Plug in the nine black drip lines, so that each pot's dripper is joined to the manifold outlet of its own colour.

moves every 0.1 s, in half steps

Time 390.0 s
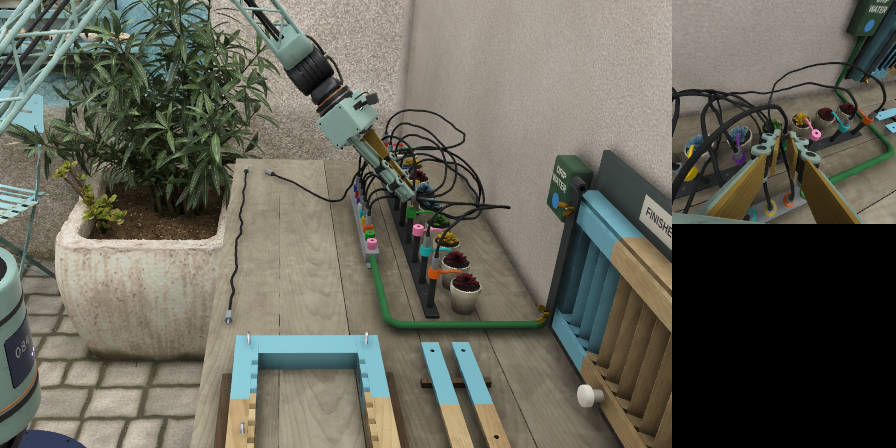C527 R544653598567570475464501407014e413511580

R492492477
R491494474
R491500474
R492504477
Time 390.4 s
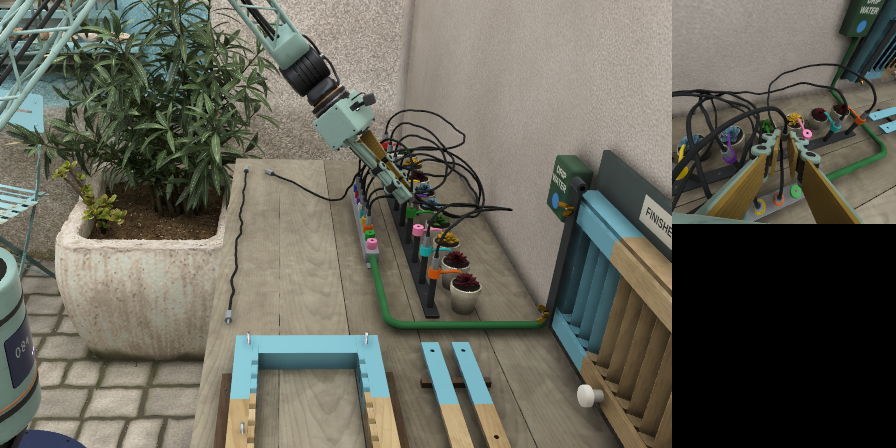C527 R542652593567570475464501407014e412509577

R494510484
R497512490
R498512496
R498508499
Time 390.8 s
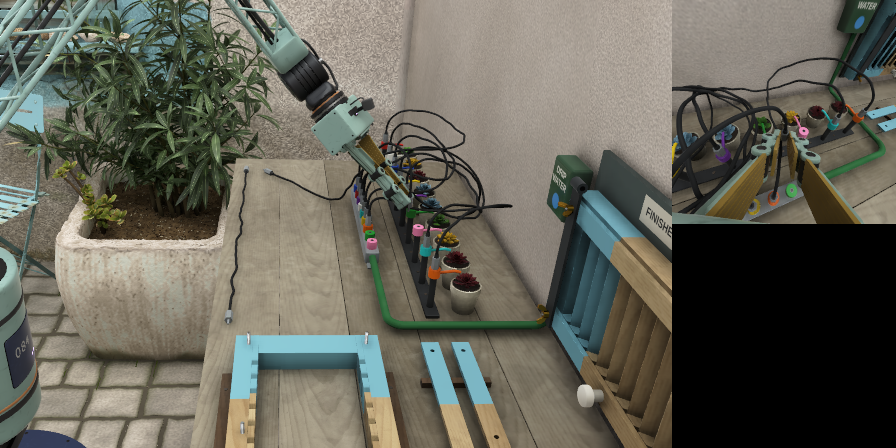C527 R541654591567570475464501407014e412509576

hold
R500502500
hold
hold
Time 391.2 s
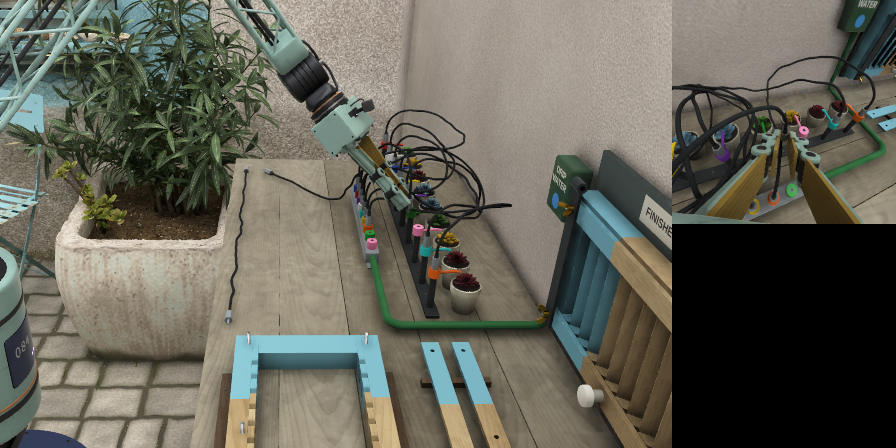C527 R541655591567570475464501407014e413509576

R498484499
R498468496
R496452495
R497448493
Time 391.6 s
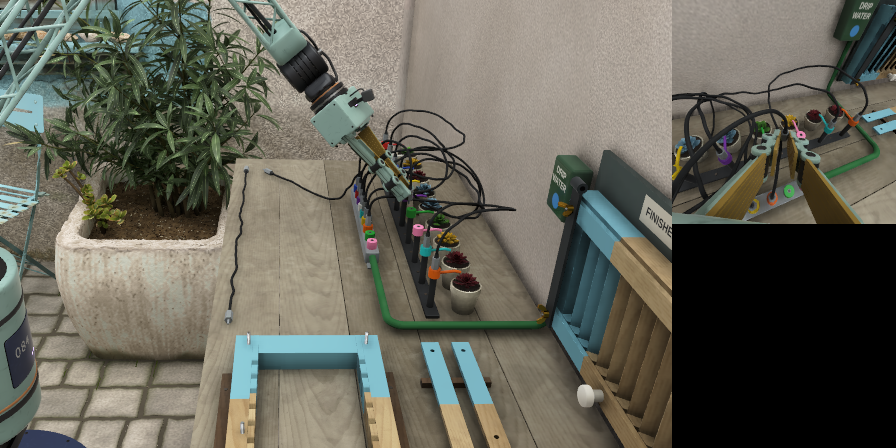C527 R541648590567570475464501407014e409506574

R497446493
R499454494
R501472496
R499490494
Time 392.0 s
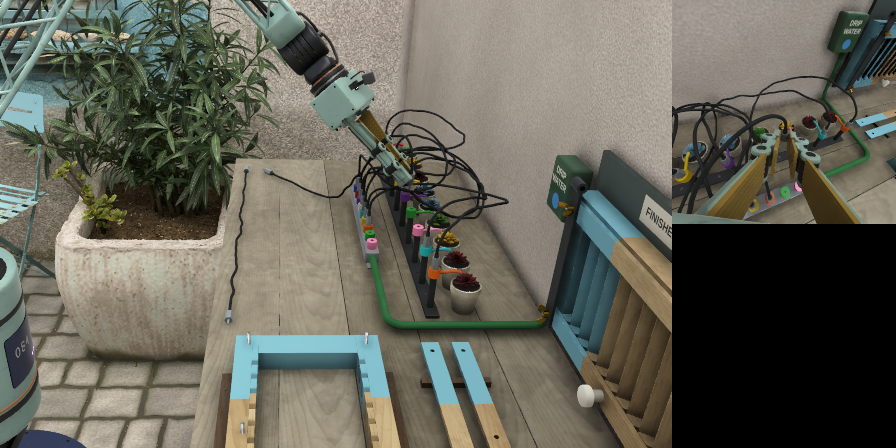C527 R540639589567570475464501407014e404502571

R500514497
R500530497
R500546500
R502554501
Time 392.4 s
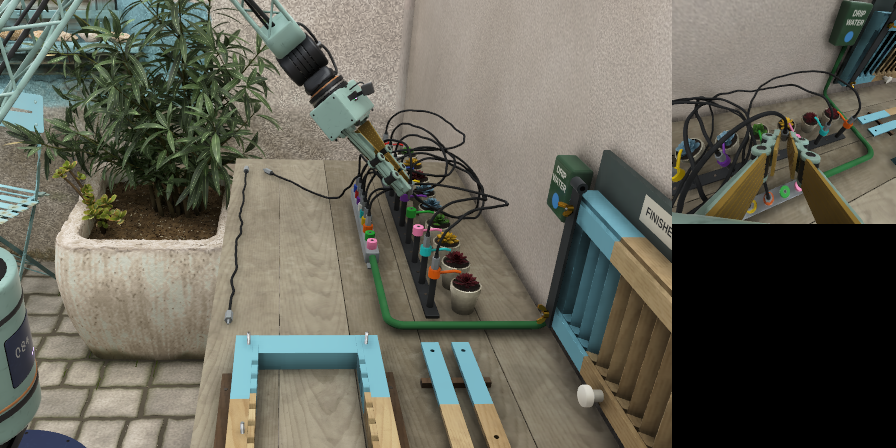C527 R540646589567570475464501407014e407504572

R501552506
R501544508
R501526508
R501512506
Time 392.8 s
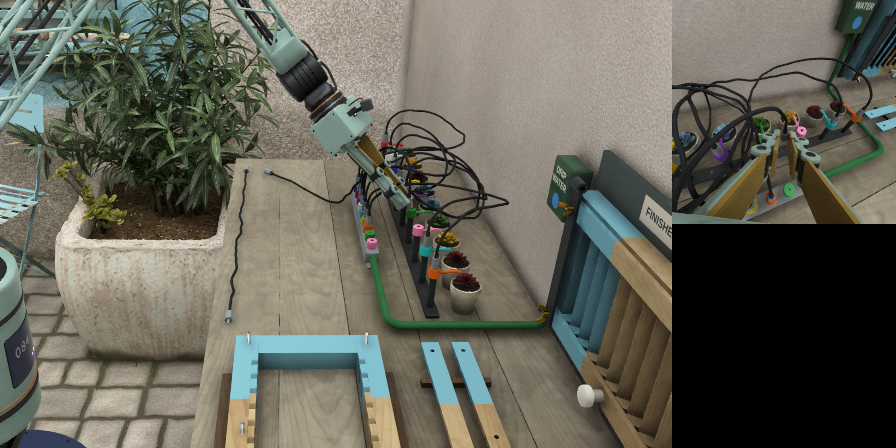C527 R541654590567570475464501407014e412509576

R500504503
hold
hold
R504500508
R509500519
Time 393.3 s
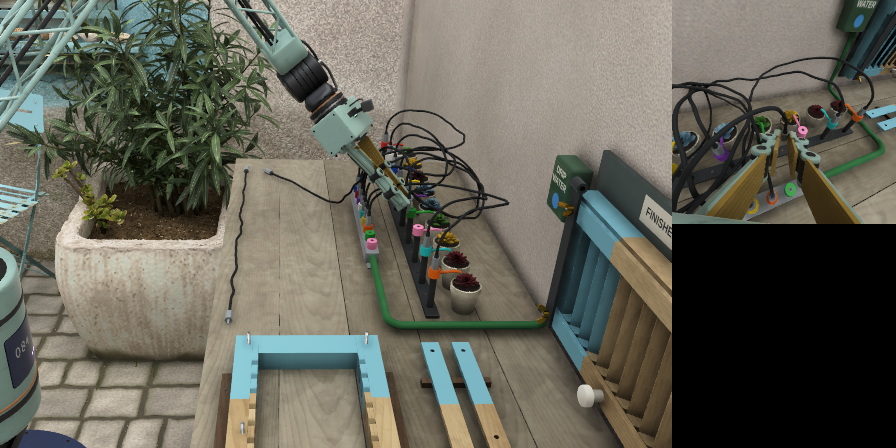C527 R541655591567570475464501407014e412509576

R512500525
R510500527
R510498527
R507498525
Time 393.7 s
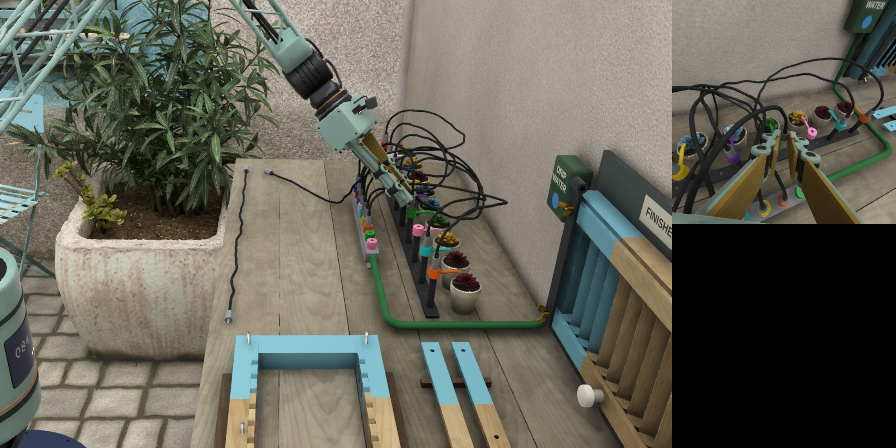C527 R543655596566570474464501407014e414511579

R506498519501498498500
R505498511
R504498505
hold
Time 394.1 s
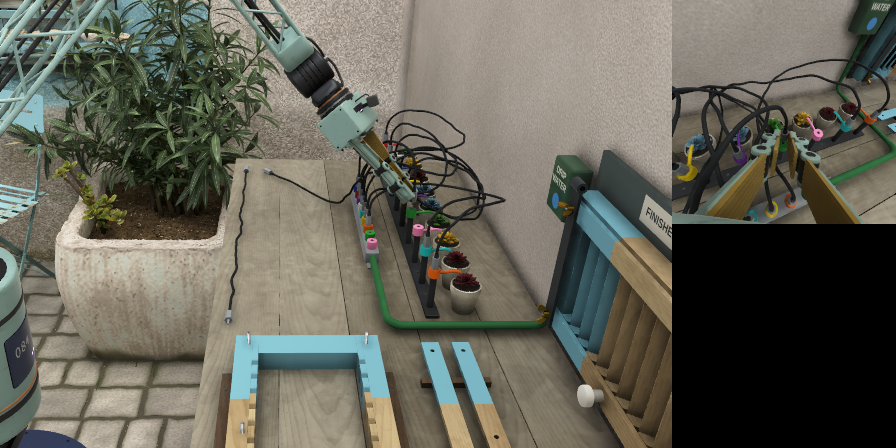C527 R544654599567570475464501407014e414512580

hold
hold
hold
hold
R497502500
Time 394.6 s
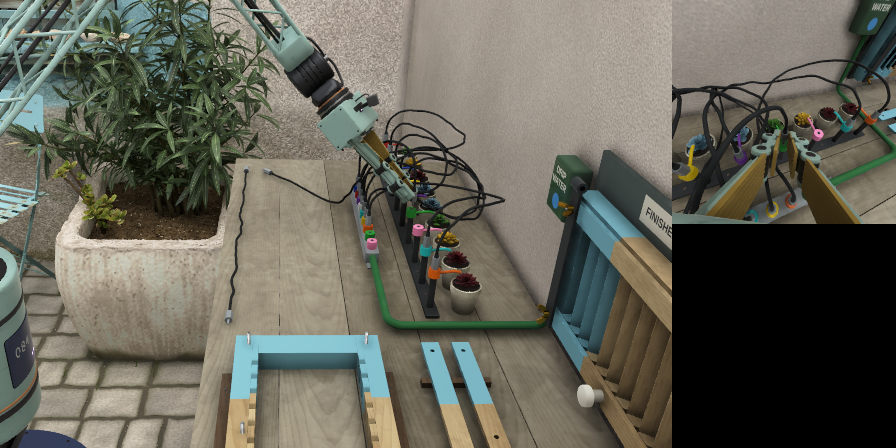C527 R544654599567570475464501407014e414512580

R497504500
R497506500
R500510500
R500512500
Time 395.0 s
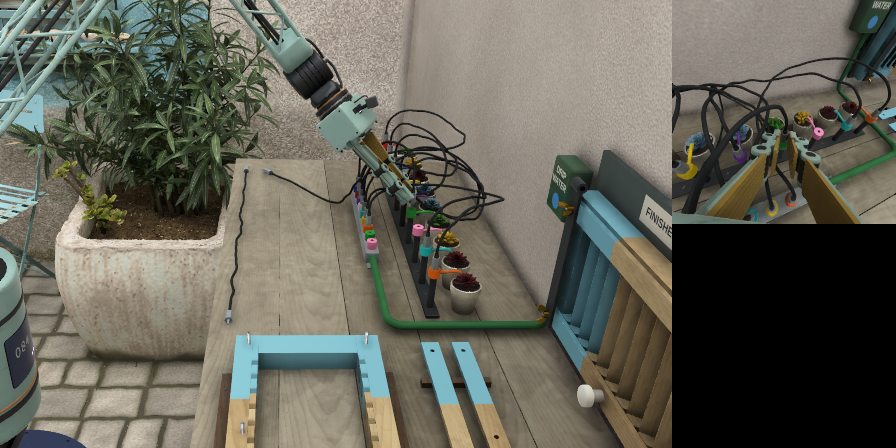C527 R544655599567570475464501407014e414512581

R500516500
R500518500
R500522500
R500526500499500502500
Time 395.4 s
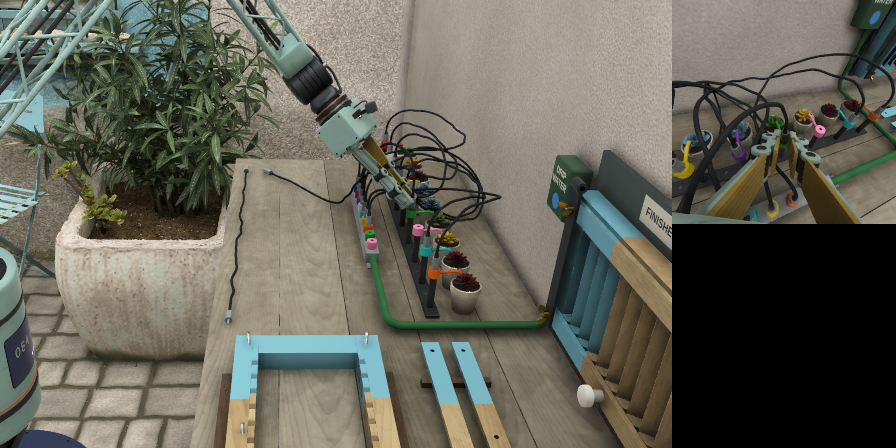C527 R544658599568569475464501407014e416514581

R500528500
R500526500
hold
hold
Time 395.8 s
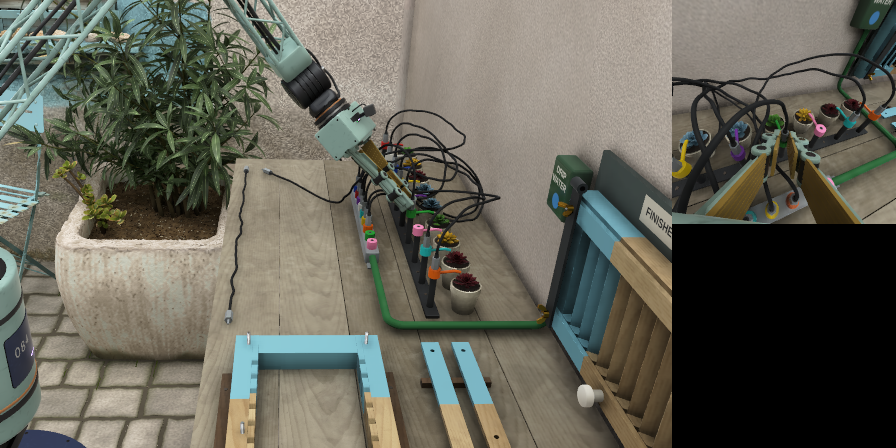C527 R544659599568568474464501407014e416515582

R500510500
R500500500
R500498500
hold
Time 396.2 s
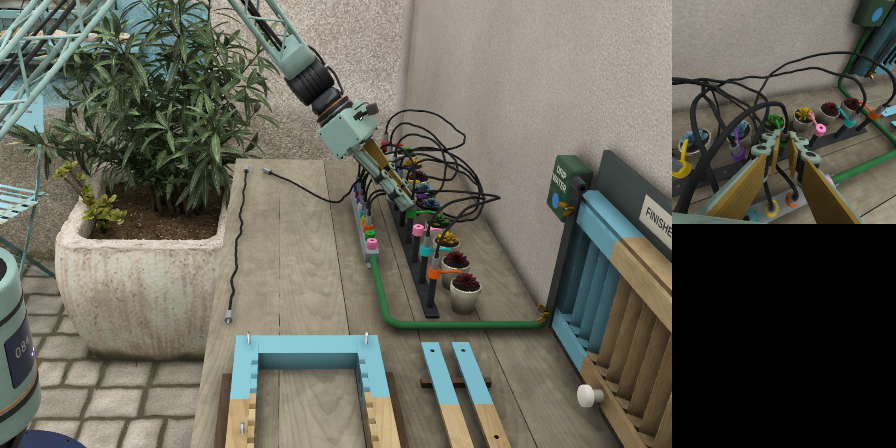C527 R544659599566570475464500407014e416514582

hold
hold
R499498502502500501510
R499500502501500498509
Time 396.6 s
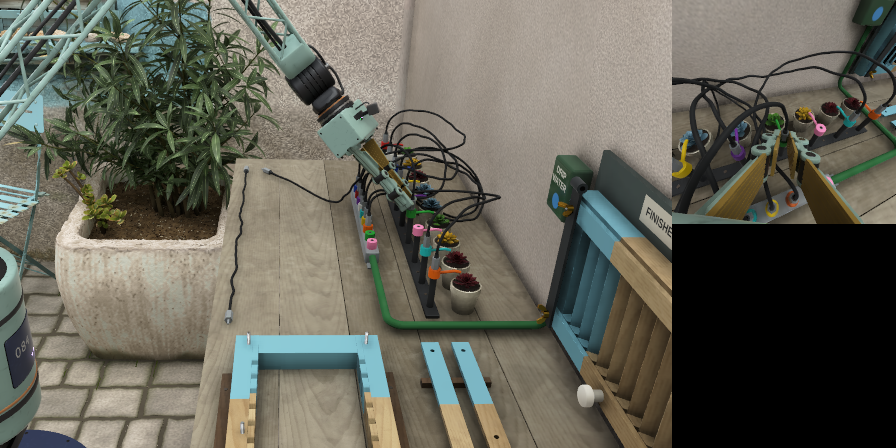C527 R544659599566571475464501407014e416514581

hold
hold
hold
hold
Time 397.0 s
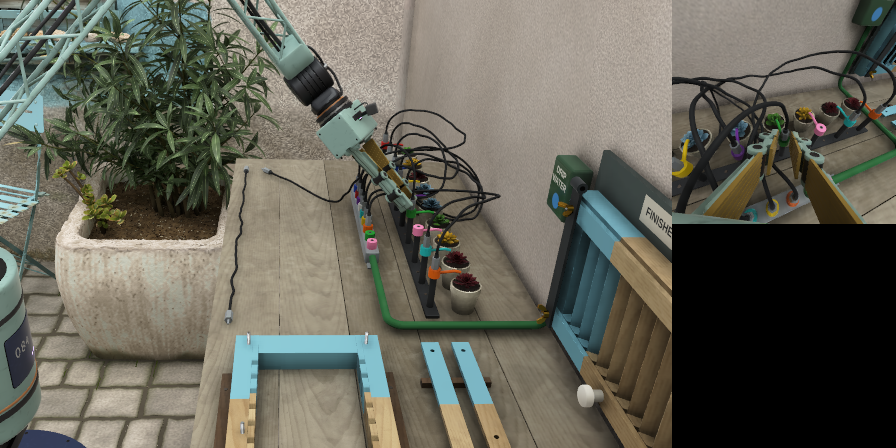C527 R544659599567570475464501407023e416514582

hold
hold
hold
hold
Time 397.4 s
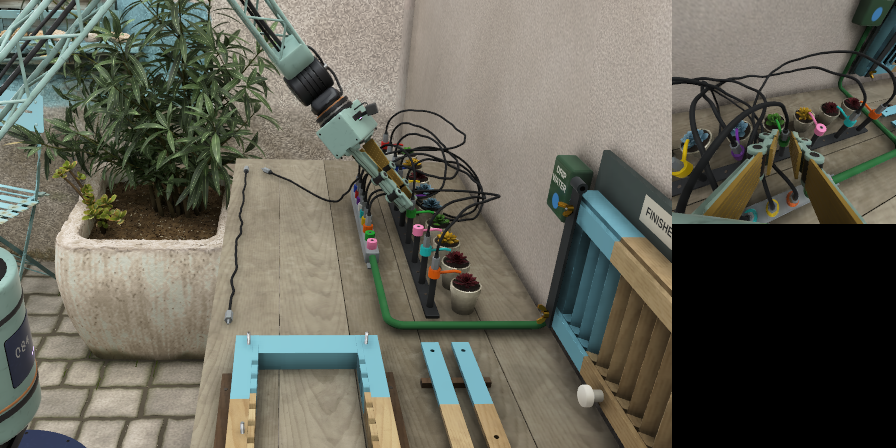C527 R544659599567570475464501407023e416514582

hold
R487490505500498500500
R470476511500496500500
R445454520500494500500
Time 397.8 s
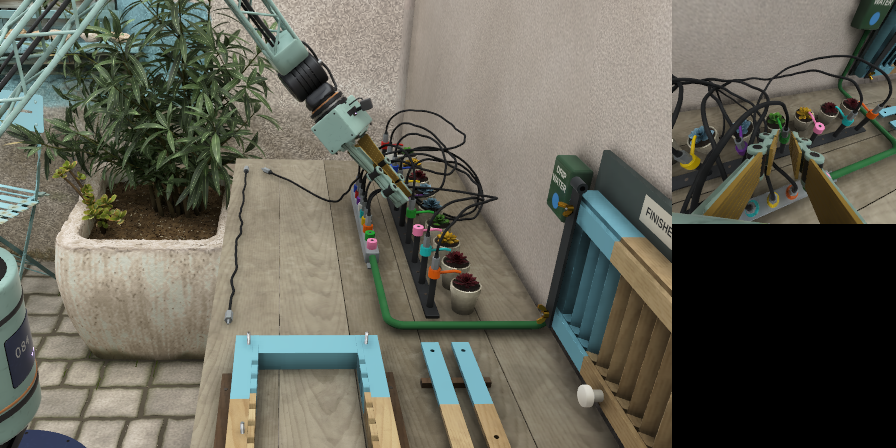C527 R540656601568570477466501406023e413512581

R424440527500494500500
R408422533502496501500
R401414536503500502500
R399412536507504505500
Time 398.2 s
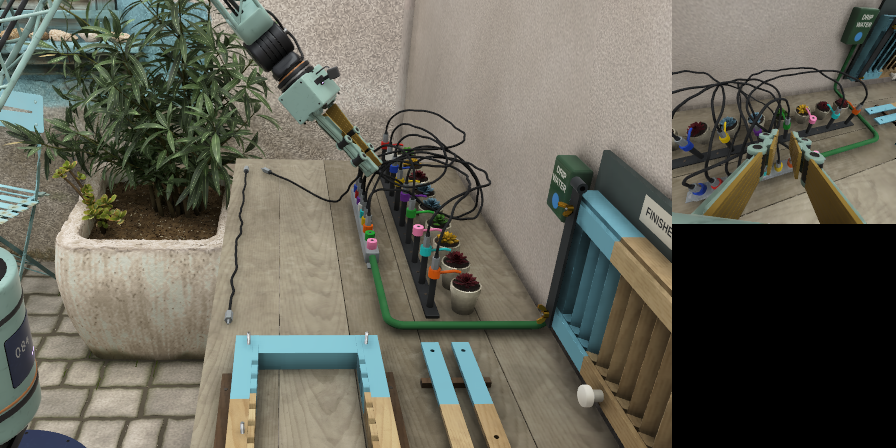C527 R520639608569570480469504405023e395499579

R399416539509510509500
R397420542510514514500
R396426554513514519500
R399440571517514524500
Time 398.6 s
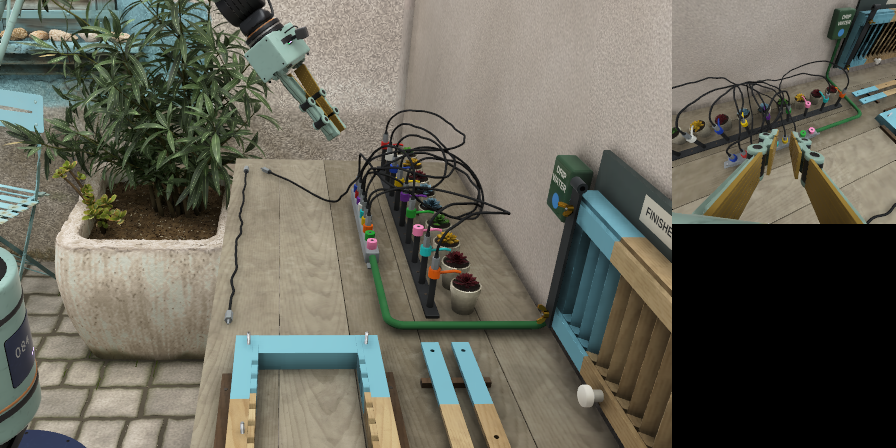C527 R499622618561577481461509409023e375489574

R406458588520514531500
R421480606521512537500
R433496612524510539500
R443510619527508541500
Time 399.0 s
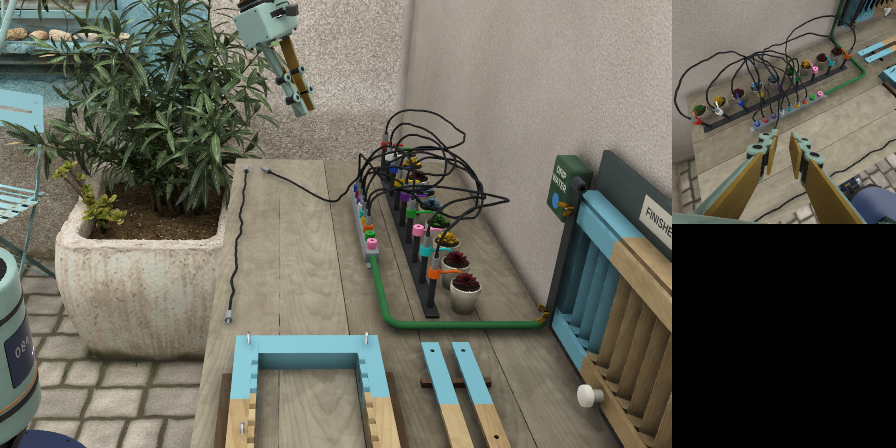C527 R482618640541591489450512414023e370487576

R448520620529506545500
R452530620531502549500
R452542620535500551500
R455556620538500554500
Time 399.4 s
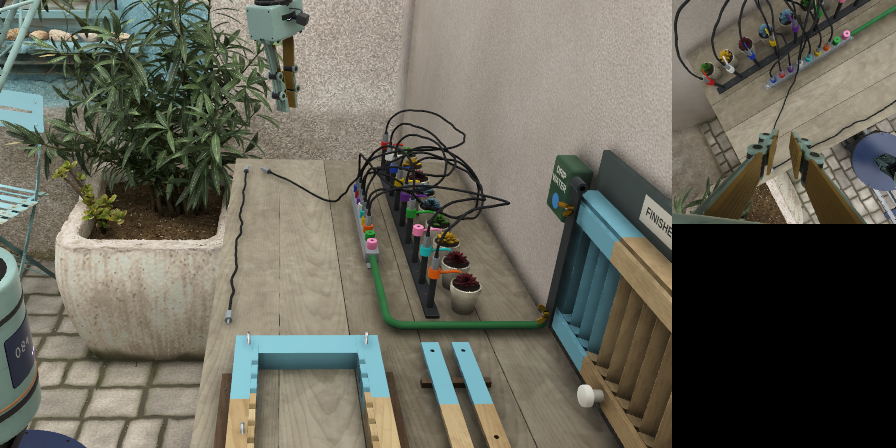C527 R472625664509599508444512418023e381494584

R456568618540500558500
R460582609540502558500
R466594596540504555500
R471602580538504551533
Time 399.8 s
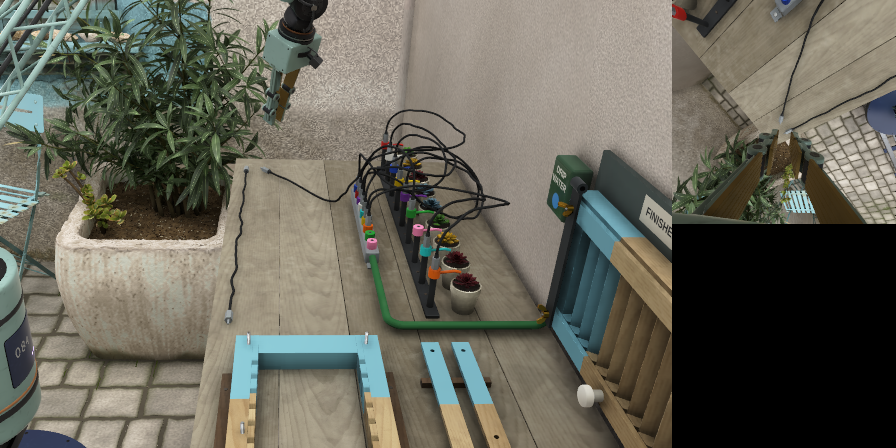C527 R463643686473591530438508422023e400509594

R479612561533506547500
R485614546529510542500
R492610529523510536500
R496598517516510529500
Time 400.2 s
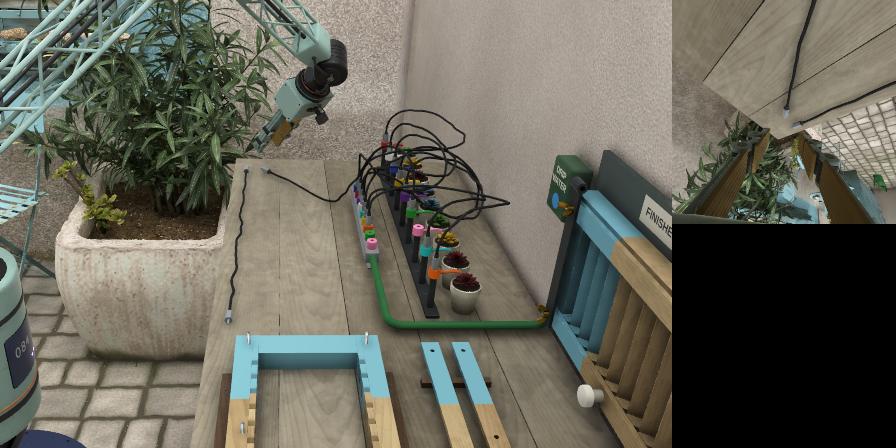C527 R460665694452575545433502426056e421529601

R501574508510506517500
R500550503504504508500
R500522500
hold
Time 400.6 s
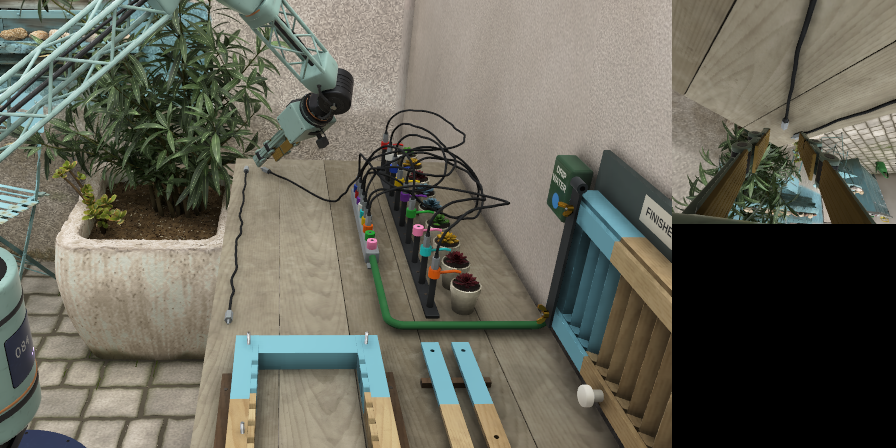C527 R460674695449571549431500428056e429538603

hold
R500500500500500500500
hold
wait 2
R500502503500500500466
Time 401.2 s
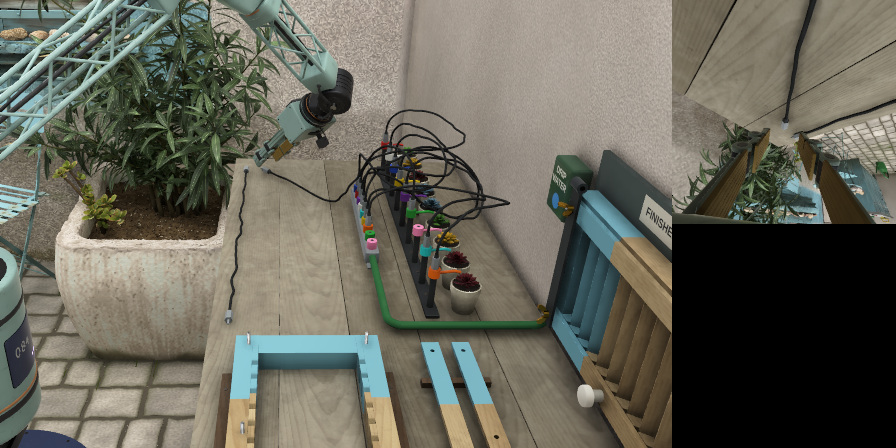C527 R460674695449571549431500428056e429538603

R499504504
R498508503
R498512503
R498518503
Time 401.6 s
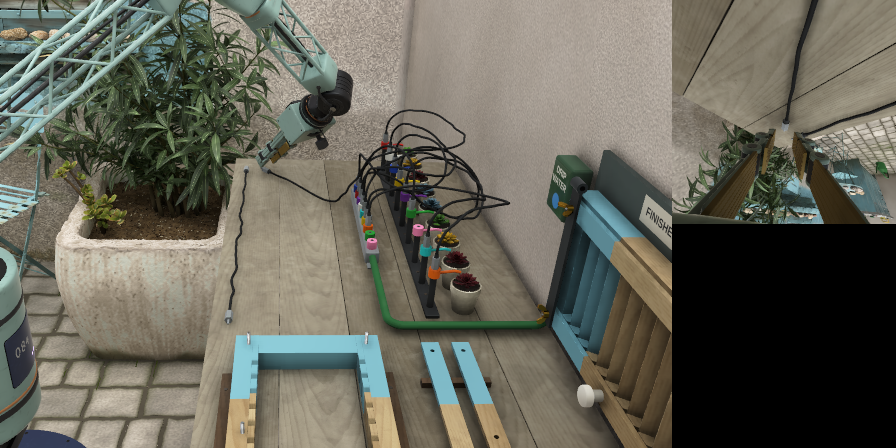C527 R460676695449571549431500428028e429539604

R498520503
R499518502
R500514500
R500514500
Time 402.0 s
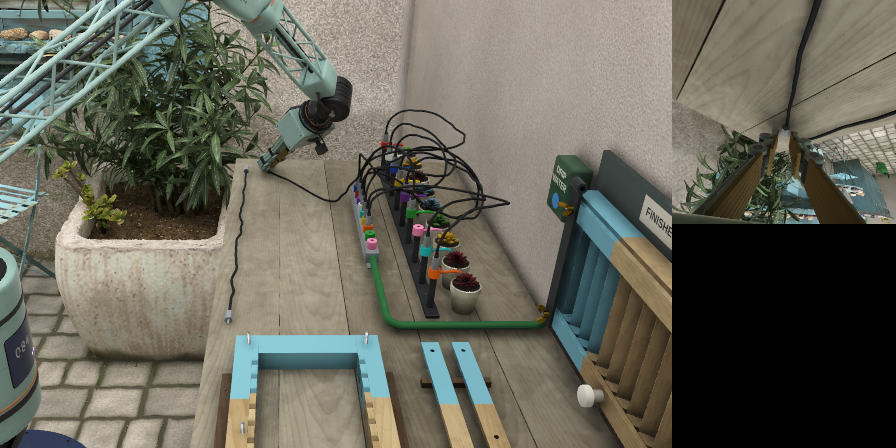C527 R459680696449571549431500428022e430541605

R500512500
R500512500
R500510500
hold
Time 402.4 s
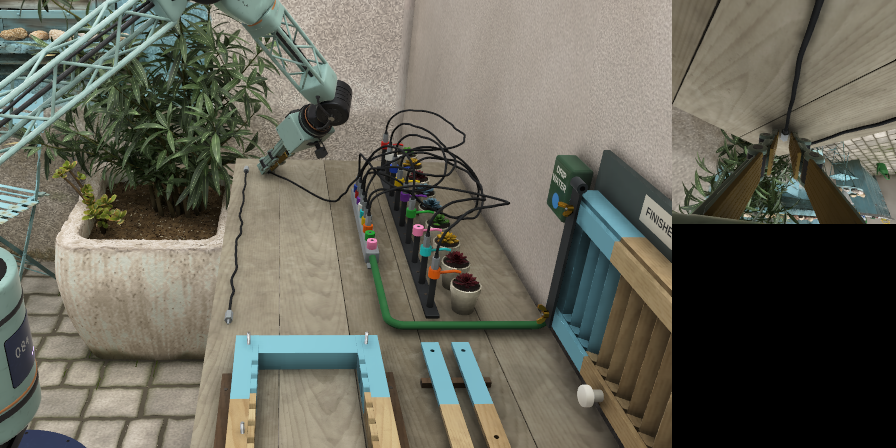C527 R459682696449571549431500428022e431543605

hold
R500504500500500500490
R500504500500500500490
R500504500498500499490
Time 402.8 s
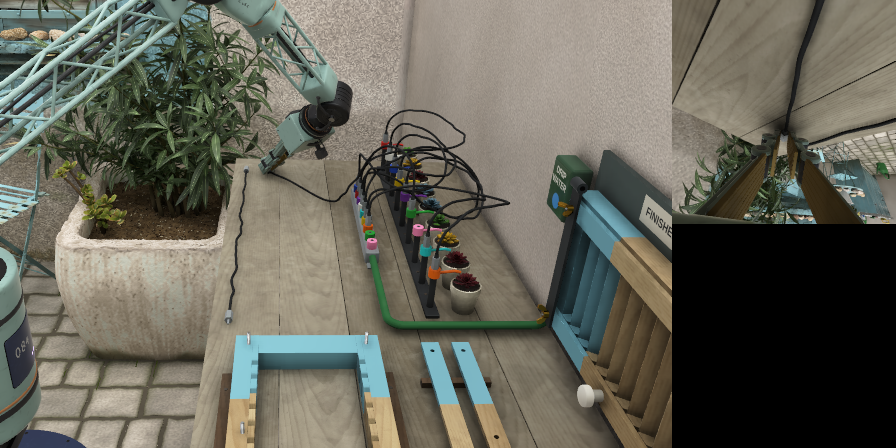C527 R459682696448570549431500427013e431543605

R500502500498500499493
R500502500500500500493
R500502500500500500494
hold
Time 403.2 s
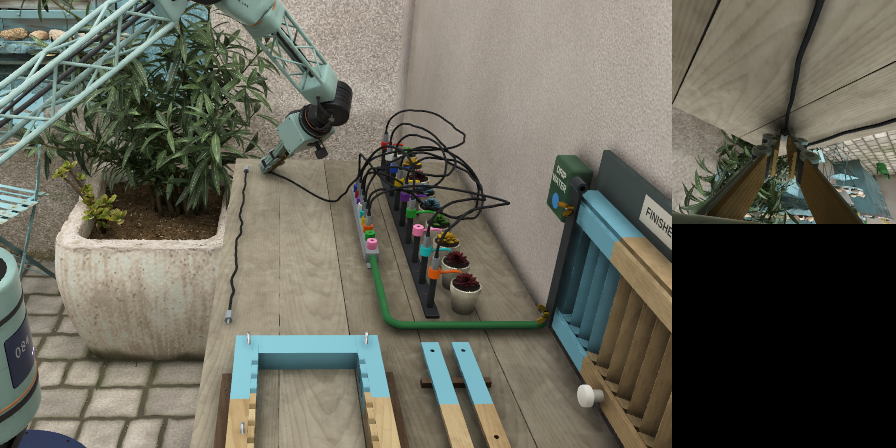C527 R459682696449571549431500428012e431543605

hold
hold
hold
R501486498501498498500
R507466497502496494500
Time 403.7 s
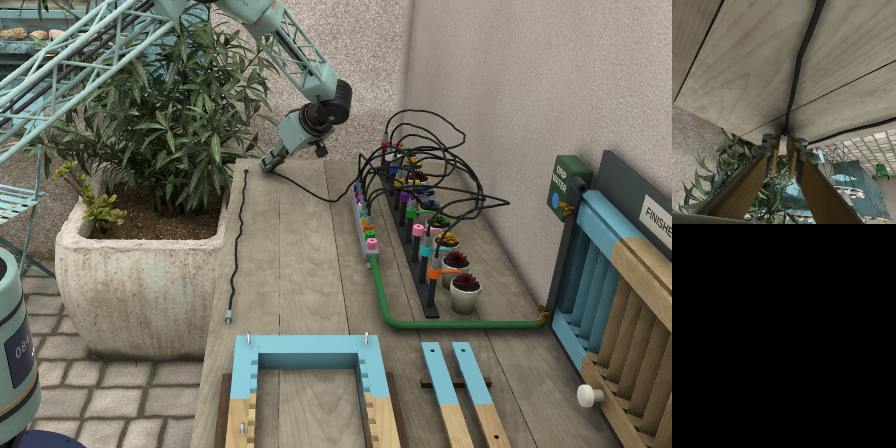C527 R460680696449571549432501427012e430542605

R519444491504488483500
R534430487504480473500
R554418479500470461500
R571412472497462452500
